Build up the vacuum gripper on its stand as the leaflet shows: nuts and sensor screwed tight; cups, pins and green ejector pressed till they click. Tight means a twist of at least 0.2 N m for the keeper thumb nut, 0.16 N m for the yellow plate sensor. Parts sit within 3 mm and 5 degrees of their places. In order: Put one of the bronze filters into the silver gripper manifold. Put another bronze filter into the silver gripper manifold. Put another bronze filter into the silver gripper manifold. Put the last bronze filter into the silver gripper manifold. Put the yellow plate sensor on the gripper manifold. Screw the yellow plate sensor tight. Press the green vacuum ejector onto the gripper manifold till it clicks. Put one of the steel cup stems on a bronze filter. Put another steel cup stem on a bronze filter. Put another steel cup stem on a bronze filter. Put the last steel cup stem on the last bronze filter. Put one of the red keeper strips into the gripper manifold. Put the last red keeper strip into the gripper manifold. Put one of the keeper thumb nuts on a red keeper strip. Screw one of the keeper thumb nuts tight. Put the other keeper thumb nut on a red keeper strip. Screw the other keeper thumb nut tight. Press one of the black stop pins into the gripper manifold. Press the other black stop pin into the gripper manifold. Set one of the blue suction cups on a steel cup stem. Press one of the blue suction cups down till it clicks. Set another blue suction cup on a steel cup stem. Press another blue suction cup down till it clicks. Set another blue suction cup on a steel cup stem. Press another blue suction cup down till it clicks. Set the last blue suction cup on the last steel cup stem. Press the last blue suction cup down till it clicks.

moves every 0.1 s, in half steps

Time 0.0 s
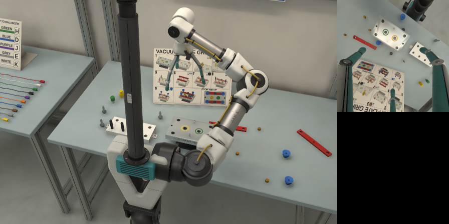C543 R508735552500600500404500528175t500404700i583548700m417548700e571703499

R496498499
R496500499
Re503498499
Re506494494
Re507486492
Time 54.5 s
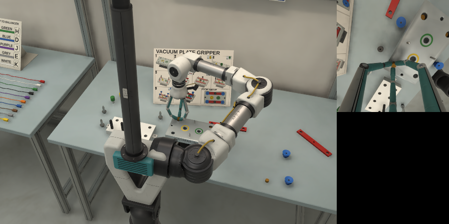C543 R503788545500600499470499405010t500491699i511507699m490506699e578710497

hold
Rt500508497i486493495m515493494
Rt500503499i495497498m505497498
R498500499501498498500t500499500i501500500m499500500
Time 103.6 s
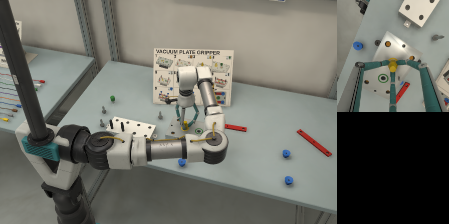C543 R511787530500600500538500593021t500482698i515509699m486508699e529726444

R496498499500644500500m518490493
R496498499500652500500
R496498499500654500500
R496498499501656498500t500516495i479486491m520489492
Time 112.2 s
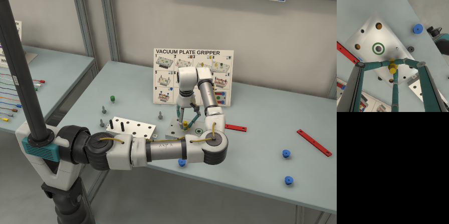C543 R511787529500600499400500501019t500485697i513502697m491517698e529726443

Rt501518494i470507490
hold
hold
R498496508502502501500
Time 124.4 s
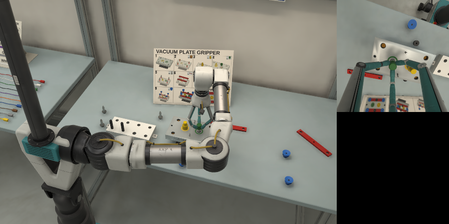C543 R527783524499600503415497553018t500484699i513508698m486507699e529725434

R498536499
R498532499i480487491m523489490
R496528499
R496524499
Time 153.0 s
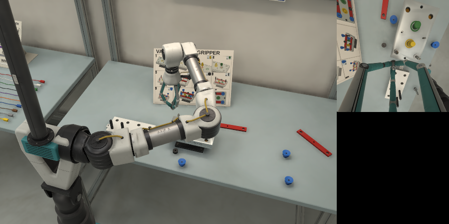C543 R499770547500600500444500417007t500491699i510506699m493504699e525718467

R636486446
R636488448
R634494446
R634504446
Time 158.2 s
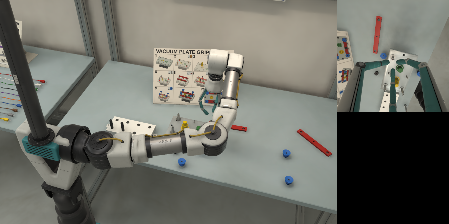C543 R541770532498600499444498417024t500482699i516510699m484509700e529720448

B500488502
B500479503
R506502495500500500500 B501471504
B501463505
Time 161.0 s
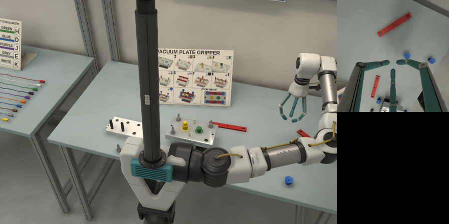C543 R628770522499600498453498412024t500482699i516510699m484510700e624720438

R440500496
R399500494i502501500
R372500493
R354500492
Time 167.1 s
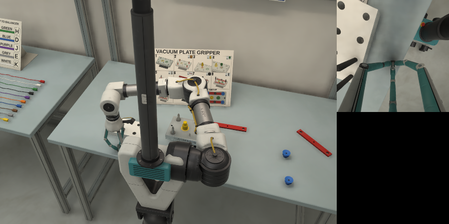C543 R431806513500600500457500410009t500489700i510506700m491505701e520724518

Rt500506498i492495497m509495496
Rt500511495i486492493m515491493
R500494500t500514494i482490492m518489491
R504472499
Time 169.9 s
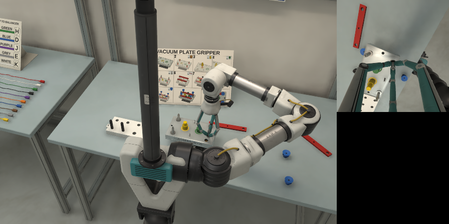C543 R536779509500600500457500410007t500490699i510505699m493504700e613719469

hold
hold
hold
hold
R494502500
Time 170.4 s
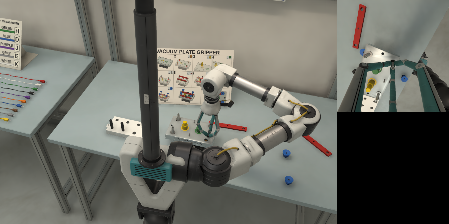C543 R537780509500600500457500410007t500490699i510505699m493504700e613720469

R489508503497500501500
R484512503
R484514503e499502504
R487514502497500501500
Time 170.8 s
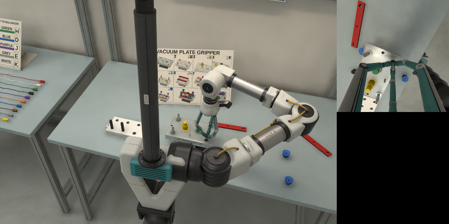C543 R535782510500600499457499410007t500490699i510505699m493504700e613720470

R489514501
R492518500
R494520498
R496522499
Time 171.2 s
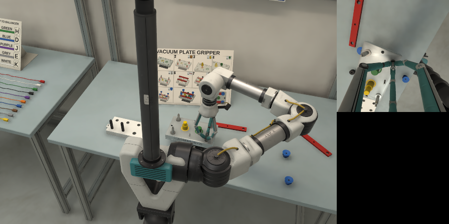C543 R534785510499600498457498410007t500490699i510505699m493504700e612721471

R497522497
R498516499
hold
R498502499
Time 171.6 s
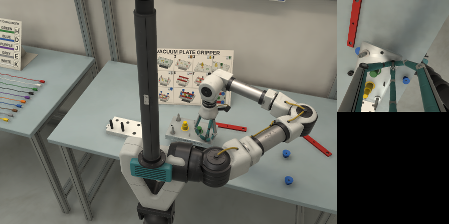C543 R534787510499600498457498410007t500490699i510506699m493504700e612722471

Rt500510497i487491494m513491494
Rt500511496i485490493m515490493
Rt500513495i483489492m517489492
Rt500510497i487492495m513492495
Rt500503499i496497498m504497498
R498502499500498500500t500499500i501500500m499500500
R498502499500500500500t500499500i501501500m499501500
R498498499t500498500i501501500m499501500
R498474499t500498500i502501500m498501500
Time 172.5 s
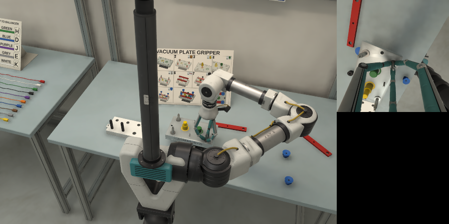C543 R534788510499600498457498410010t500488699i511507699m492505699e612722471

R499448497t500494500i505502500m493504500
R496426499m493504500
R497418497i502501500
R497438497
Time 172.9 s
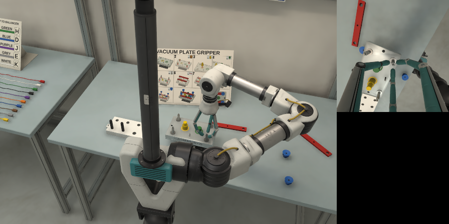C543 R534781510499600499457498410022t500483699i516509699m485509699e612719471

Rt500499500
hold
hold
hold
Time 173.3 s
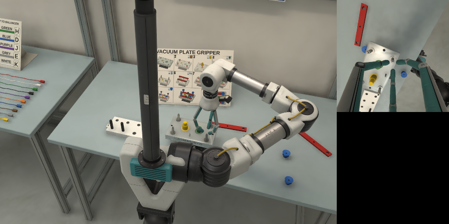C543 R534775510499600498457498410024t500482699i516509699m484509700e612717471

hold
Rt500496501i504502501m497502501
Rt500477505i520512505m481511505
R496498499t500452506i543525506m457525506
Rt500443501i556532500m444532500
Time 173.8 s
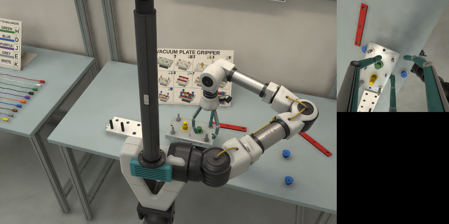C543 R534775510499600498457498410101t500442706i549528706m451529706e612717471

Rt500450495i545526495m455526494
Ri524514494
Rt500488497
hold
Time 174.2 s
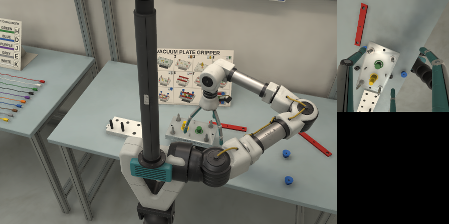C543 R534775510499600498457498410175t500404700i583548700m417548700e612717471

hold
R504500508t500505500i495498500m504497500
R510502516t500511500i490495500m509495500
R519502527t500511500i490494500m510494500
R526500537501498498500t500511500i491494500m509495500
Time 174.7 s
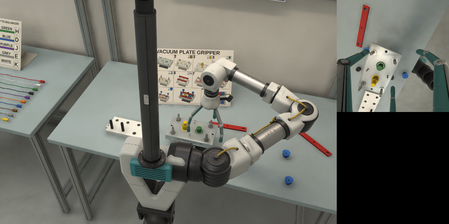C543 R536775513499600498457498410155t500416700i572542700m427542700e612718471

R533496548t500511500i491494500m509495500
R539492556501496498500t500511500i491495500m509495500
R542490559500494500500t500510500i491495500m509495500e505494491
R543488562502492501500t500511500i491495500m509495500e502494494
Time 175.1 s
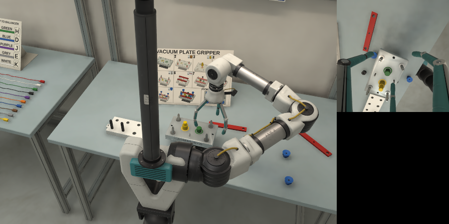C543 R542774522499600498459498409127t500430700i561535700m439535700e612718471

R545486562503492499500t500510500i491495500m509495500
R545486564503490499500t500510500i491495500m510494500
R545490564503490499500t500511500i490495500m510494500
R545496564503490499500t500511500i490494500m510494500
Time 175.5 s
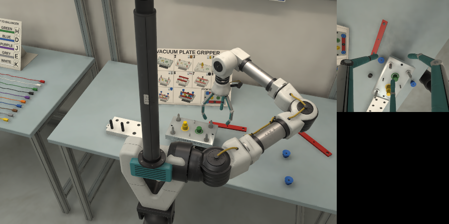C543 R549773532499600498464498407098t500445700i548528700m452528700e612717471

R545504562503490499500t500511500i490494500m510494500
R543512562503490499500t500511497i490494499m510494499
R541524557503490499500t500512487i490494489m510494489
R538536554503490499500t500512477i490494478m510494478
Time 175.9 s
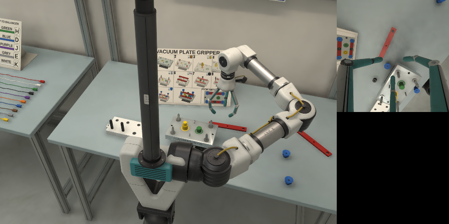C543 R556775542500600499469499405064t500462690i533519692m467519692e611718473

R534548546503492499500t500511473i490494471m510494471
R529556541503492499500t500502499i497499499m503499499
R523564532t500500497i501501497m499501497
R517570526501494498500t500500498i500500498m500500498
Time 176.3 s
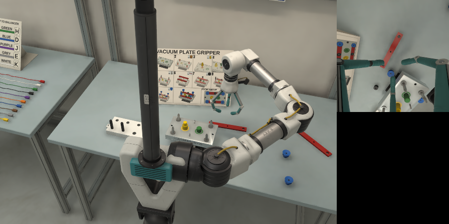C543 R561784548500600500472499404051t500468676i528516678m472516677e610722475

R512574521t500505492i494496491m506496491
R508576515t500501495i500500495m500500495
R505576510503498499500t500500499i501500500m500500499
R505576506t500503498i497498498m503498498
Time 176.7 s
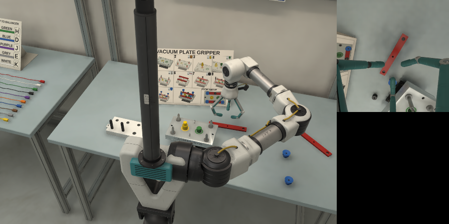C543 R563796551500600500474500403047t500470670i526515672m474515671e609726476

R501572503t500500499i500500499m499500500
R500568500t500503498i497498498m503498498e504524495
R498556499t500505497i494497497m506497497
R498542499t500507497i492495496m509495496
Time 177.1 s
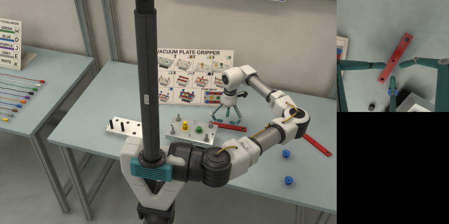C543 R563807551501600500474500403034t500476667i520511668m480511668e610730475

R498524499t500497500i504502498m496502498
R498512499t500494501i507504500m493504500
hold
hold
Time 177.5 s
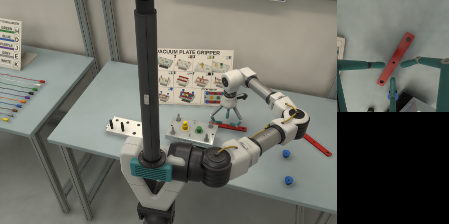C543 R563809551501600500474500403045t500471667i525514667m475514667e610732475

hold
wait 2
R505502491
R511508487499500502500
R511520487
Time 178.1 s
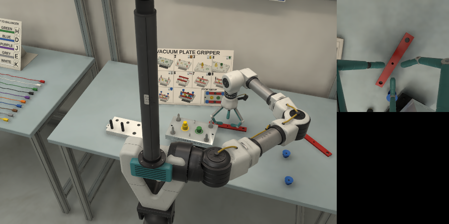C543 R564810550500600500474500403045t500471667i525514667m475514667e610732475

R507532490
R502542494
R499544497
R497534497
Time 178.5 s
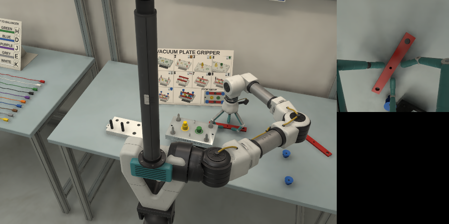C543 R565817550500600500474500403045t500471667i525514667m475514667e611734473

hold
R498506499
Rt500502500i497499500m502499500
Rt500504501i496498500m504498500
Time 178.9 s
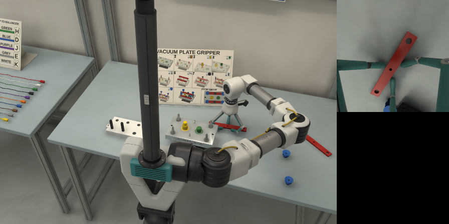C543 R565818550500600500474500403043t500472667i524514667m476514667e611735474

Rt500504501i496498500m504498500
Rt500504501i496497500m504498500
Rt500504500i496497500m504498500
Rt500499500i496497500m500499500
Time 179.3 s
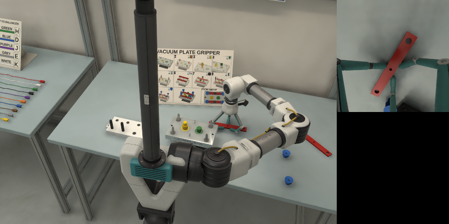C543 R565818550500600500474500403034t500476667i519512668m480512668e611735474

Rt500501499i499499499m501499499
Rt500504499i497498498m503497498
Rt500505499i497498498m505497498
Ri497497498m504497498
hold
Rm501497499
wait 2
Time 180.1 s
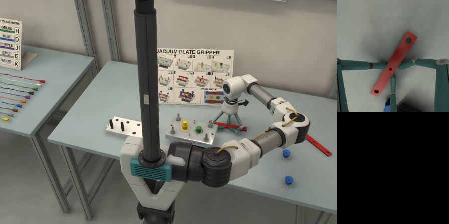C543 R565818550500600500474500403031t500476667i517511667m483511666e610735474

R499490497
R497476497
R495450496i499496499
R492422493
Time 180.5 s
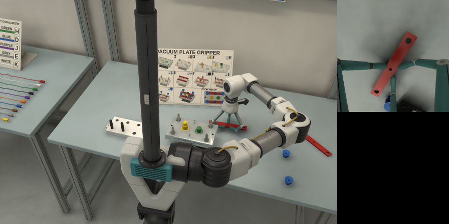C543 R565816550500600500474500403031t500476667i517511667m483511666e611735473

R479394487
R467376477
R453368469e499448502
R440370458t500505498m500496500e500446500
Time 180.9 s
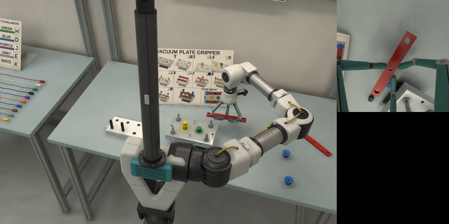C543 R560797546500600500474500403031t500476667i518511667m483511666e611728473

R426378449500502500500
R415388442
R407400437498504499500
R400412431
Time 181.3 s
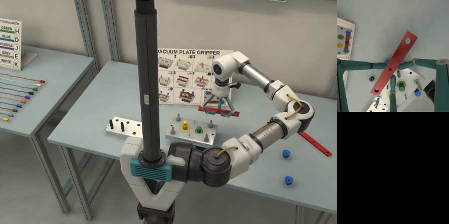C543 R550782539500600501473501404031t500476667i517511667m482511667e610721475

R391424426498504499500
R387438420
R383456417498504499500
R382478417t500505497i500496499
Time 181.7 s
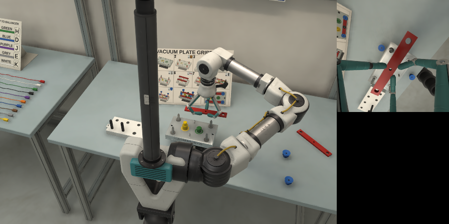C543 R531771526500600501471501404031t500476667i517511667m482511667e606715480

R387512420497504501500
R398542430e467506540
R426564448499502502500
R454568467
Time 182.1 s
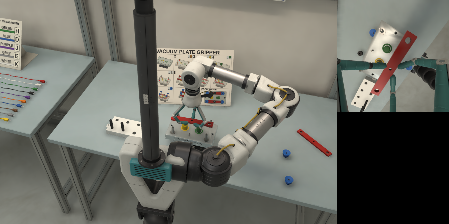C543 R517776517500600500470500405031t500476667i518511667m482511667e599715487

R478552483
R490532493
hold
hold
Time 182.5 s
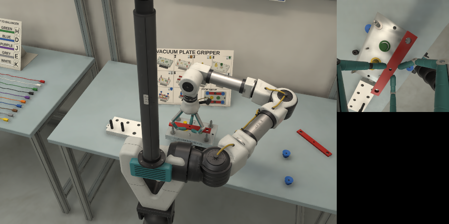C543 R515783515500600500470500405031t500476667i518511667m482511667e599718488

hold
R498498499
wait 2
R498502499499502502500
R499508497499502504500
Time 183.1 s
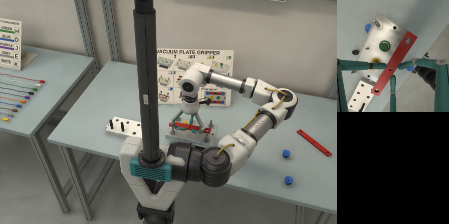C543 R515783515499600500469500405031t500476667i518511667m482511667e599718488

R497516497
R497522497499502504500
R497522497
R498518499
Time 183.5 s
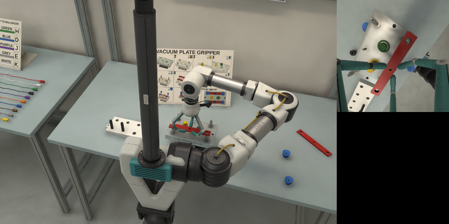C543 R515787514497600499468498405031t500476667i518511667m482511667e600721487

R498510499
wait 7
R496498499
hold
hold
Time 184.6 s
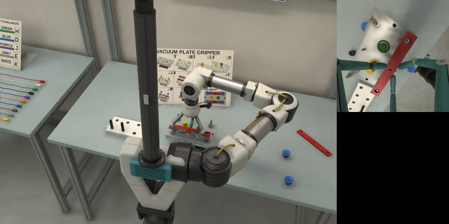C543 R514788515497600499468498405031t500476667i518511667m482511667e600722487

R497498497500498500500
hold
R497498495
R497500497
R497504497
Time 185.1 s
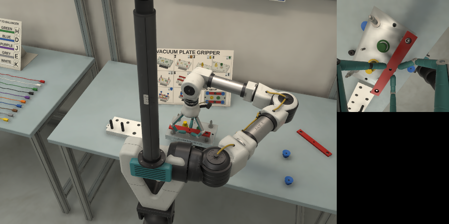C543 R514788514497600499469498405031t500476667i518511667m482511667e600722487

R496510499
R496518499
R497528497
R497534497
